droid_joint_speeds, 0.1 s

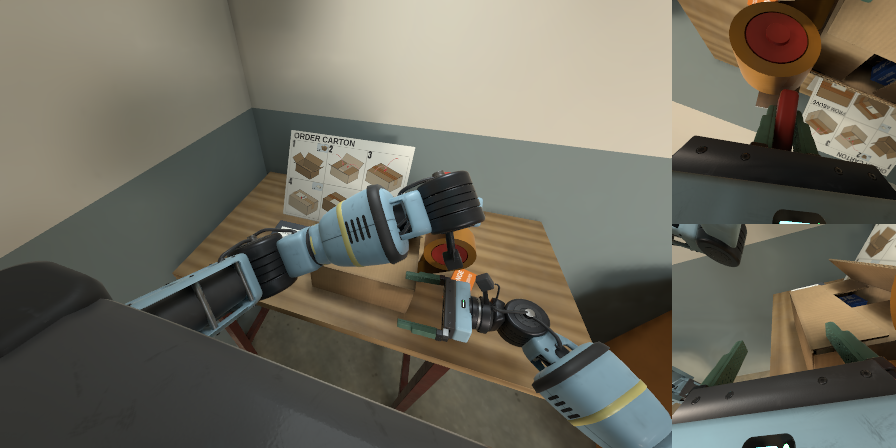R joints 41 37 -51 95 -55 47 -86, 419 -37 125, 2 99 -16, 100 -2 3, 110. L joints 71 0 -58 94 14 -95 67, 552 -63 266, 73 -12 -67, 0 98 -18, 22. Torso joints 502. Base. Camera 112 25 611, 68 23 -69, 32 -95 0

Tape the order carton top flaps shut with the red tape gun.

[0.00, 0.00, 0.00, 0.00, 0.00, 0.00, 0.00, 0.00, 0.07, 0.03, 0.14, 0.11, 0.07, -0.08, -0.04, 0.89, 0.000, 0.000, 0.000, 0.00]
